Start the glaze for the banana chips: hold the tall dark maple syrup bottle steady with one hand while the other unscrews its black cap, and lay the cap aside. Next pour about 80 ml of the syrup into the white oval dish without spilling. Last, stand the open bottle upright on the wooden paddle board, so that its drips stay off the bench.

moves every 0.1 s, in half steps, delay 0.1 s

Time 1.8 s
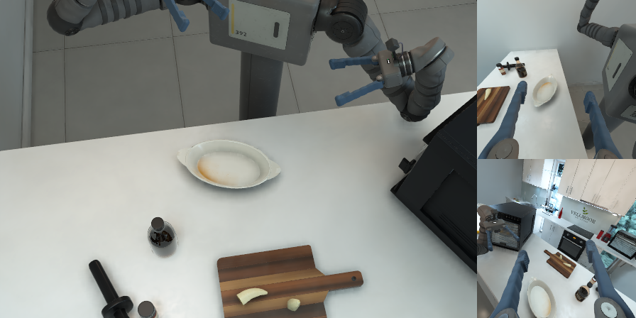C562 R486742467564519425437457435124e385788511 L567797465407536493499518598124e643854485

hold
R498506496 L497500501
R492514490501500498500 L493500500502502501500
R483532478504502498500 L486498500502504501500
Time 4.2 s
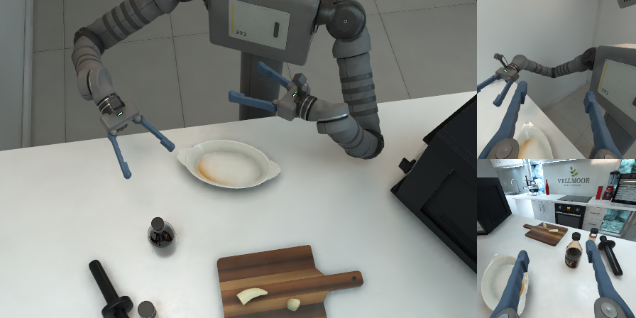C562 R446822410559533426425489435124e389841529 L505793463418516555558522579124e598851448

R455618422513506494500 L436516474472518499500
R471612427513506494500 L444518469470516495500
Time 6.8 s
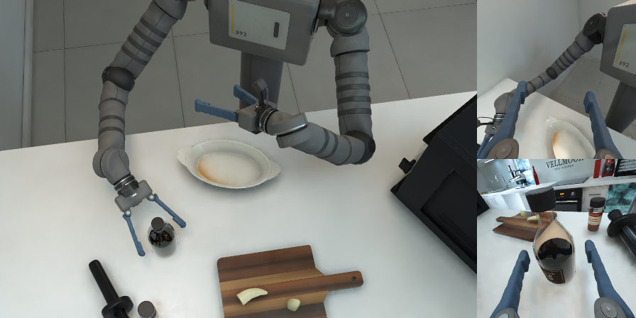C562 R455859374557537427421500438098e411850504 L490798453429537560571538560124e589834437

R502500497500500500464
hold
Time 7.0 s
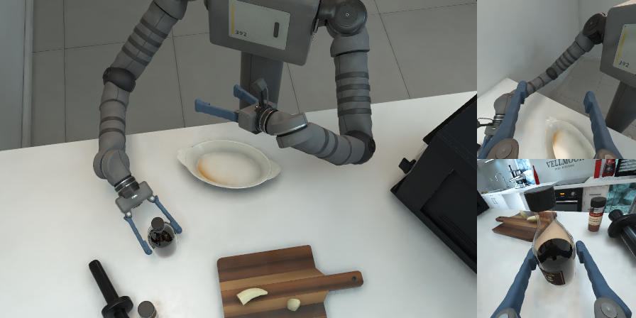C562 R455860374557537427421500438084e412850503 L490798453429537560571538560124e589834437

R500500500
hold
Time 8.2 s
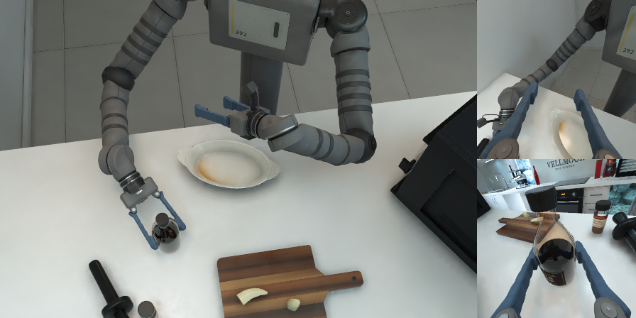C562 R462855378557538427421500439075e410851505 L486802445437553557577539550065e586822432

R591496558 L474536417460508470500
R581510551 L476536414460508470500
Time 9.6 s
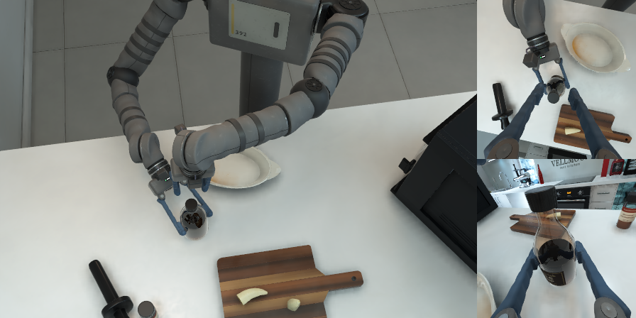C562 R477859387557537427421500438075e413857511 L474822395494600507598504518055e543774440

L504518464
L502510482490502494500
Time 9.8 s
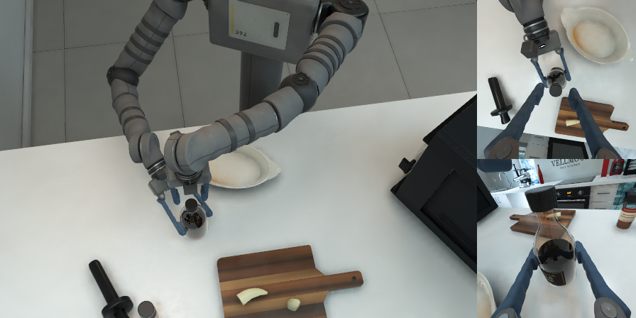C562 R477859387557537427421500438075e413857511 L474824391499600502598501517055e539775442

L500504493
hold
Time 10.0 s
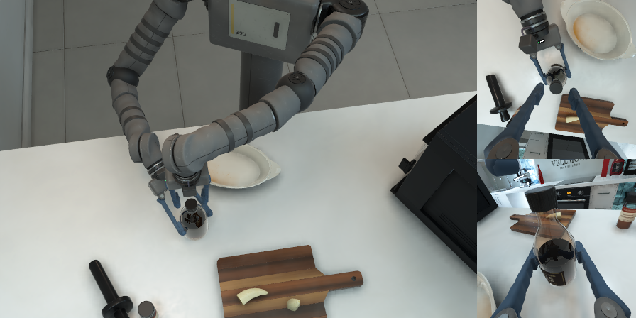C562 R477859387557537427421500438075e413857511 L475824390500600500599500517055e539775442

hold
hold
L501510498
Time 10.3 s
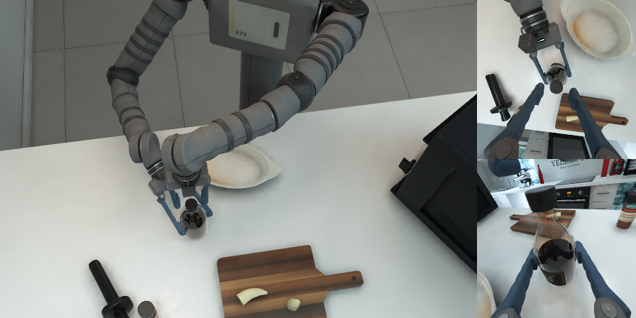C562 R477859387557537427421500438075e413857511 L474824390500600500599500517055e539775442

L502522497
L505536496
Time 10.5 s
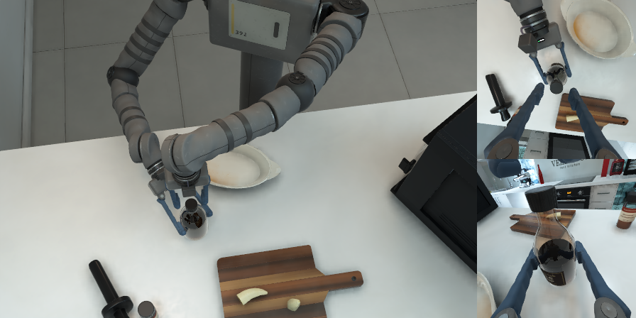C562 R477859387557537427421500438075e413857511 L475826390500600500599500517055e539775441

L505542496500500500460
L504540498500500500460
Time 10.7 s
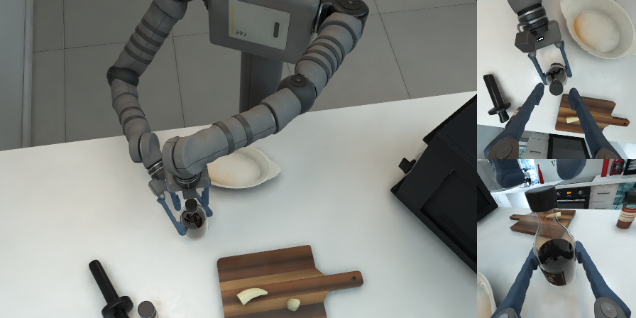C562 R477859387557537427421500438075e413857511 L475829390500600500599500517055e540777440

L500532500500500500460
L500520500500500500460
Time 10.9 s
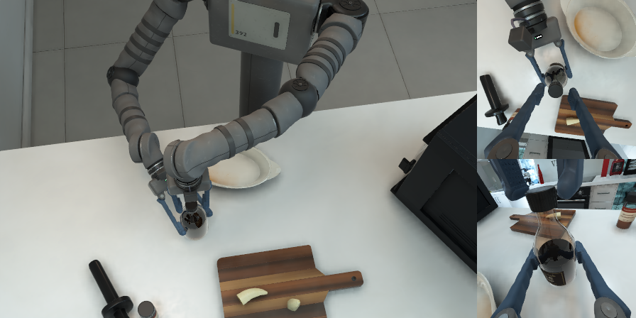C562 R477859387557537427421500438075e413857511 L475831389500600500599500517033e541779439

hold
hold
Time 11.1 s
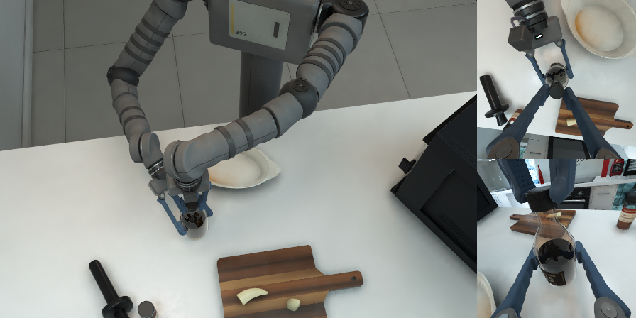C562 R477859387557537427421500438075e413857511 L475831390500600499599500517031e541779439

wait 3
L502506501500484500500
L502500501500464500500
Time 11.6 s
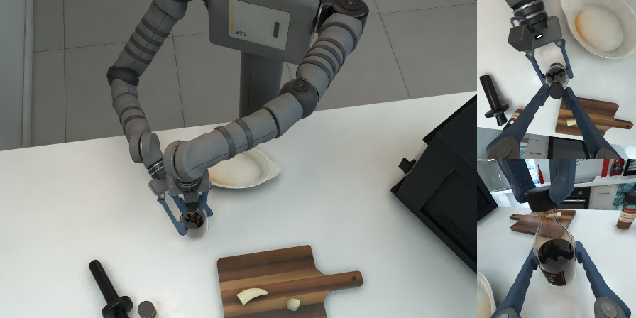C562 R477859387557537427421499438075e413857511 L475831390500600499599500517031e541779439

L502500501502424501500
L500500500502388501500e496514500
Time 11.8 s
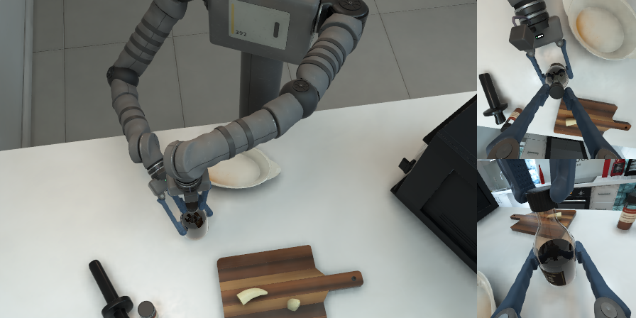C562 R477859387558537428422499437075e412857511 L475831390500600499597500525031e541779439

L500500500502362501500
L500500500500352500500
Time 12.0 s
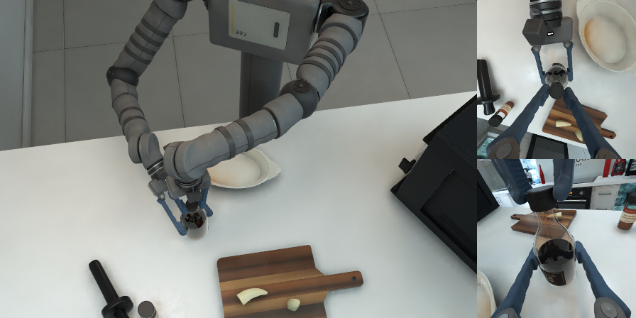C562 R477859387558537428422500437075e412857511 L475831390500600500585500553031e541780439

L500500500500350500500
L500500500499350502500
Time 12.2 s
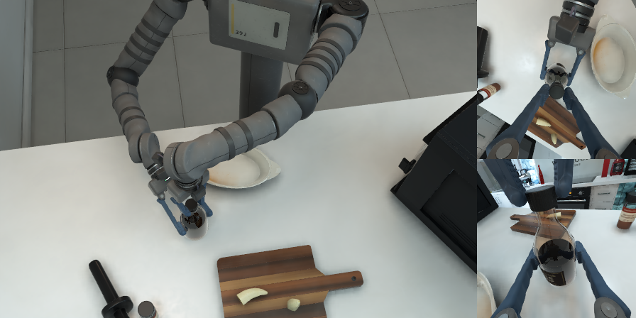C562 R477859387558537427421500438075e413857511 L475831390500600500557499582031e540781440

R500498500 L498500499499350502500
L499500497497348501500
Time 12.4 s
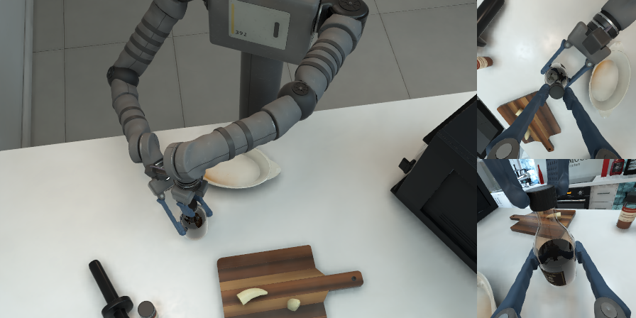C562 R477859387558537427421500438075e413857511 L475831390500600501520499598031e540781439

L498502496497348501500
L498502496498348499500
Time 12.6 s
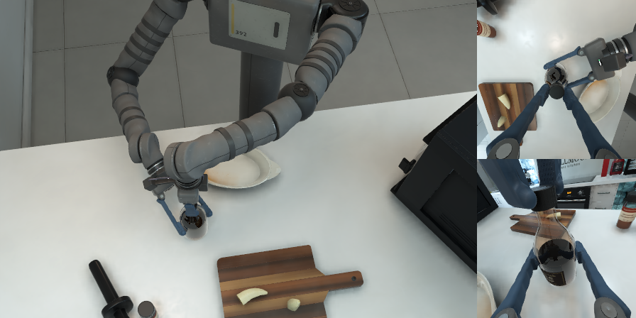C562 R477859387558537427421501438075e413857511 L475831390500600501480499598031e540782439

L499502494497348501500
L502502494498348499500
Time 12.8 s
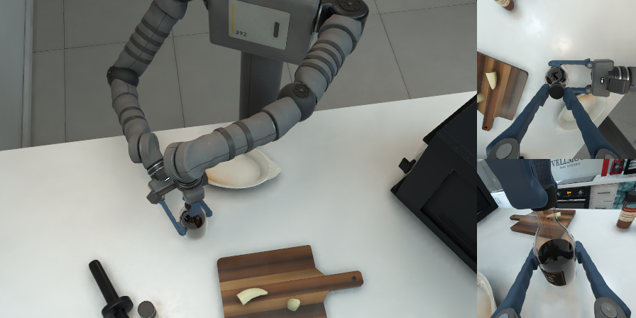C562 R477859387558537427421501438075e413857510 L475831390500600501442499582031e540782439

L502502494497348498500
L502504494497348498500e503502499
